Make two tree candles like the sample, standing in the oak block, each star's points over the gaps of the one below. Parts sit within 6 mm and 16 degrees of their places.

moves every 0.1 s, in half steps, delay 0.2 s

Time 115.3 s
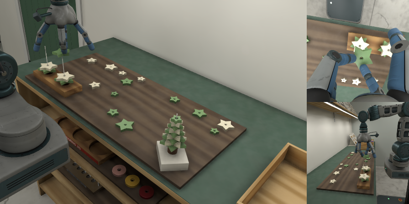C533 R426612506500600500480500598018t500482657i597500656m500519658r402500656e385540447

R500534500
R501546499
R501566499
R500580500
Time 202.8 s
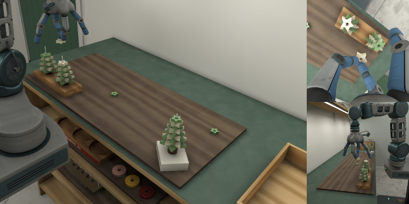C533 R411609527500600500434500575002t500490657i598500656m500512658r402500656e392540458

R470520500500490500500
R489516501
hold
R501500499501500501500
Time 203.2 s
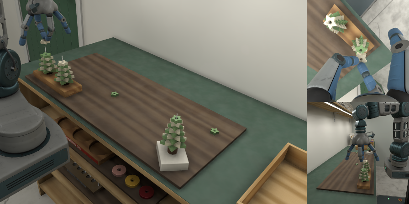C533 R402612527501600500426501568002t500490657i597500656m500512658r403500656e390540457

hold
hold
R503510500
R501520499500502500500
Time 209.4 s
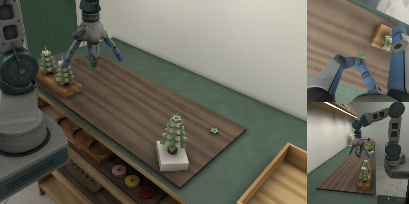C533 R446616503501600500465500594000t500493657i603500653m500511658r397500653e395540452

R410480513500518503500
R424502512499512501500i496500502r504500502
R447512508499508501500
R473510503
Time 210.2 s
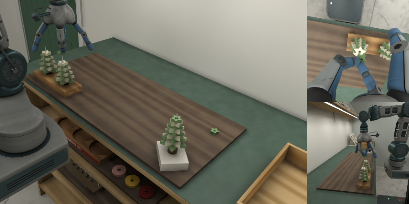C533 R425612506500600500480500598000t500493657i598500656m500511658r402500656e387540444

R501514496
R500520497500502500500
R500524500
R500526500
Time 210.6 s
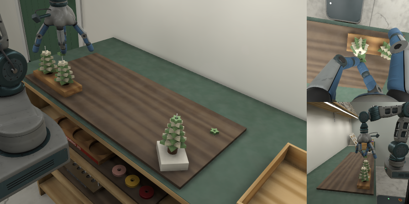C533 R425614505500600500481500598000t500493657i598500656m500511658r402500656e387540444

R501528499
R501518499
hold
hold
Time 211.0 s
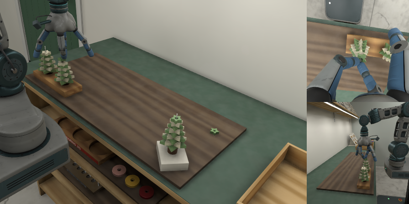C533 R425620505500600500482500598000t500493657i598500656m500511658r402500656e388540445

R500500500t500513492
Rt500507495i507500496m500486491r493500496
Rt500497498i515500491m500497496r485500491
R500498500t500491500i520500487m500506499r480500487
R504482498t500490501m500508501
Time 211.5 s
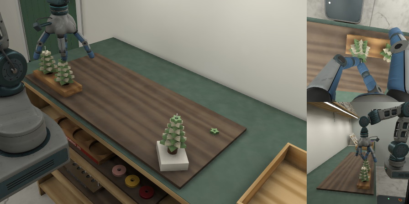C533 R425620505500600500482500598000t500492657i604500653m500510657r396500653e388540445

R513470495i511500492r489500492e493498502
R543482482t500497501i507500494m500503501r493500494
R575504468i506500495r494500495
R596516463500498500500
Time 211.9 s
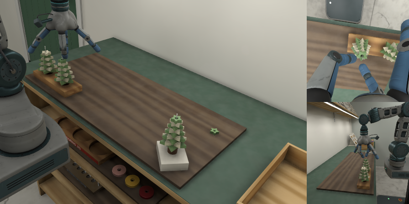C533 R431616503500600500481500598016t500482658i621500640m500517657r379500640e387540446

R600520458
R597522458
R599522460
R599522460499498499500
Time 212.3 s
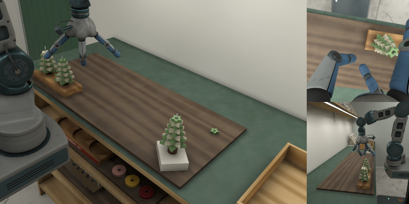C533 R450620495500600500480499598016t500482658i624500638m500517657r376500638e394540452

R599522460
R599522460
R599522460
R599522460
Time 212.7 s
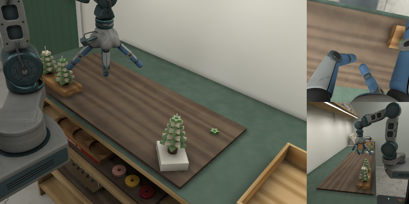C533 R474625485499600500479500598016t500482658i624500638m500517657r376500638e408539458

R597522458500498500500
R597522458
R599522460
R599522460500500497500
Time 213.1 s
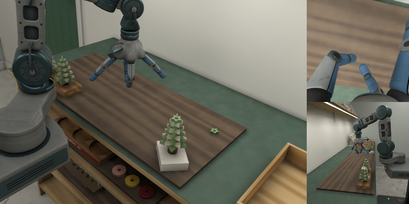C533 R495630476499600500478500598016t500482658i624500638m500517657r376500638e427540461

R599522460500498497500
R597522458e588524496
R597522458
R597522458
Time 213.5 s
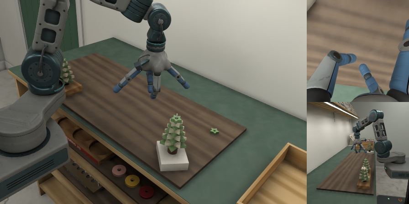C533 R513634469499600500477500597016t500482658i624500638m500517657r376500638e447544461

R600522461500498497500
R599522460
R597522461
R599522460501500499500
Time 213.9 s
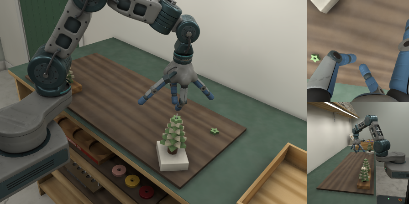C533 R537640459499600499476500597016t500482658i624500638m500517657r376500638e467550457

R599522460501498499500
R594522461
R586522465
R563526476
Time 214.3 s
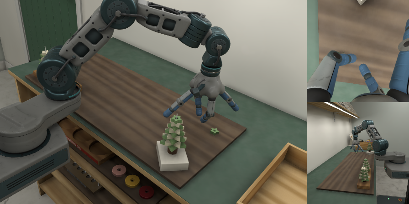C533 R555644451499600500475500597016t500482658i624500638m500517657r376500638e486560451

R533530487e529532491
R513520498
hold
hold
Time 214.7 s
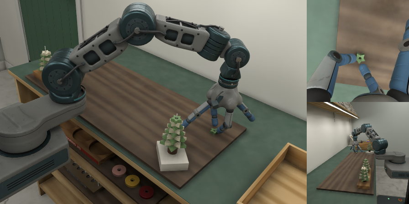C533 R564649448499600500475500597016t500482658i624500638m500517657r376500638e495567448

hold
R499502501t500506500m500495500
R500506500
Rt500506499m500495500
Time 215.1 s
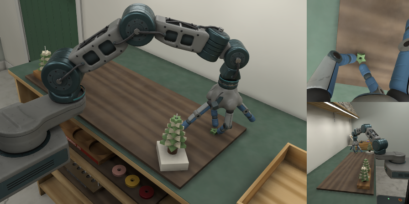C533 R564649448500600500475500597014t500483658i624500638m500516657r376500638e495567448

Rt500506499m500495500
Rt500505500m500495500
Rt500505500m500495500
Rt500501500m500499500
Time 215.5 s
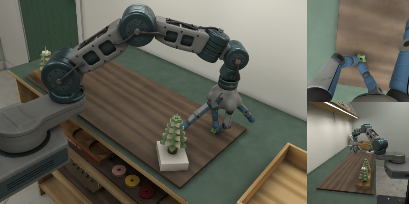C533 R565650448500600500475500597000t500491658i624500638m500510658r376500638e495567448

Rt500505497i498500502m500492495r502500502
Rt500509493i493500506m500485490r507500506
R497500500t500512492m500480487
R492488503i493500505r507500505
R481474509i493500505r507500505
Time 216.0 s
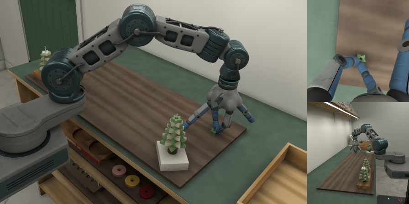C533 R564650448500600500475500597000t500491657i619500642m500510657r381500642e495567448

R453466525i493500505r507500505
R425468538i493500505r507500505
R409468544i493500505r507500505
R405466546i493500504r507500504
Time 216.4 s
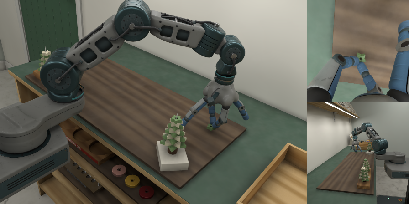C533 R555644452500600500475500597000t500491657i611500648m500510657r389500648e485560452

R403466547i493500504r507500504
R403466547499502501500i492500504r508500504
R403466547i493500504r507500504
R402466546
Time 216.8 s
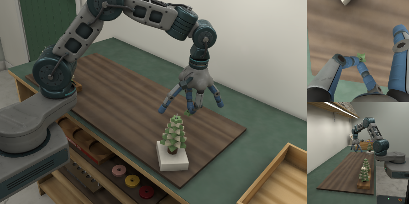C533 R534637462501600500476500597000t500491657i603500653m500510657r397500653e465550458

R402468546
R403468547
R403466547500502503500
R403466547
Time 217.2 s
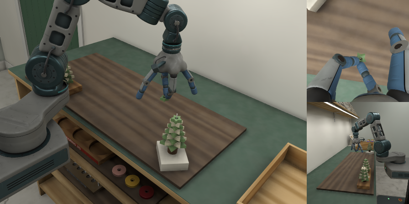C533 R513630472501600500476500597000t500491657i598500656m500510657r402500656e445543461

R403466547
R403466547
R403466547
R403468547e420496495
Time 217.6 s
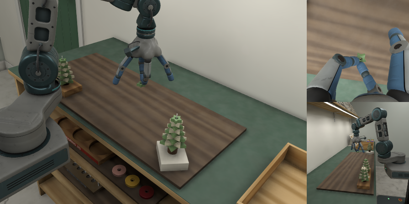C533 R493623482501600500477500597000t500491657i598500656m500510657r402500656e425540461

R405468549
R405466549499502501500
R405468546
R403470547
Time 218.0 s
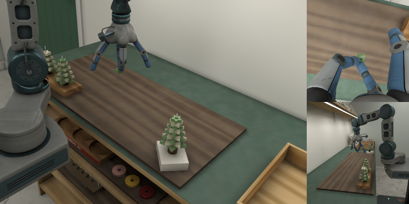C533 R474617491501600500477500597000t500491657i598500656m500510657r402500656e409540459

R402474549501500501500
R402478549
R400486547
R402490549
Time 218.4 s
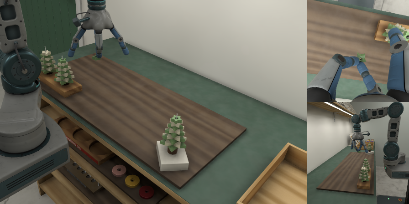C533 R451610503501600500478500598000t500491657i598500656m500510657r402500656e398540454

R401496550500502503500
R401498550
R401500550e479498502
R400500547
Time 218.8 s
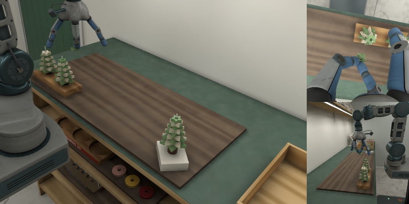C533 R429609513500600499480501598000t500491657i598500656m500510657r402500656e393540451

R403500547
R410502545501500501500
R435512533
R461520519
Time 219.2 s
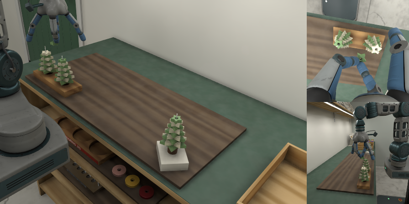C533 R410609522500600499480501598000t500491657i598500656m500510657r402500656e389540454

R486516509501500501500
hold
hold
hold
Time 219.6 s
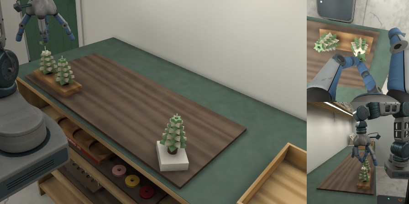C533 R403612526500600500480500598000t500491657i598500656m500510657r402500656e389540456

hold
R500508500
R500516500500502500500
R500522500
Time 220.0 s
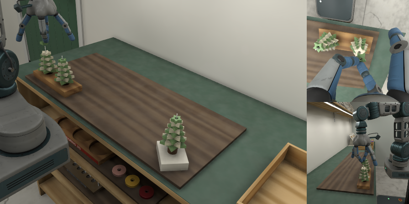C533 R403612526500600500480500598000t500491657i598500656m500510657r402500656e389540456

R500524500
R501526499
R501524499
R500516500
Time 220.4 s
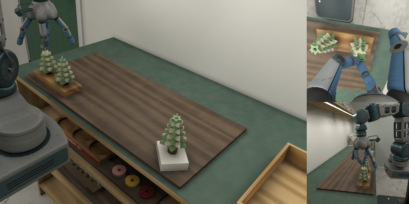C533 R403617526500600500481500598000t500491657i598500656m500510657r402500656e389540456

hold
hold
hold
Rt500507495i502500499m500486491r498500499
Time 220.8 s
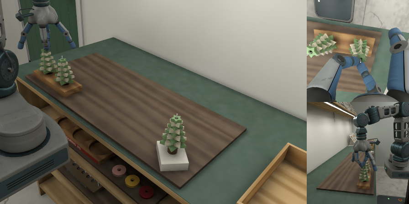C533 R403620526500600500481500598000t500491657i598500656m500510657r402500656e389540457

R500502500t500486501i512500493m500509499r488500493
Rt500463502i519500488m500530501r481500488
R500498497t500461502i519500487m500546502r481500487
R497484494t500473500i514500490r486500490
R489468488t500485498i509500493m500521499r491500493
